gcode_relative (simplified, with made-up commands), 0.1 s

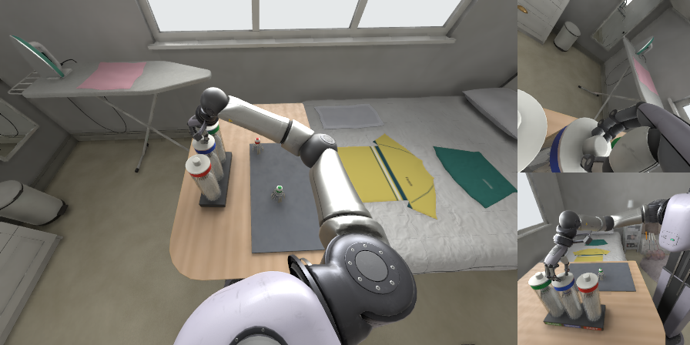R 590 10 281, 0 0 -100, 80 60 0, 21, tips 13 21 104, 21 55 105, 5 55 105, -8 37 47. Base. Head -21 57. Camera 117 -26 734, 50 -19 -84, -36 -93 0

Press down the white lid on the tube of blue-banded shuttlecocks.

G91 G1 X-0.4 Y-1.1 Z9.2 A0.0 B0.0 C0.0 S37.4
M100 (thumb) 0.0 -8.6 0.0
M100 (index) 0.0 8.8 0.1
M100 (middle) 0.0 8.8 0.0
M100 (ring) 0.0 -2.1 3.0
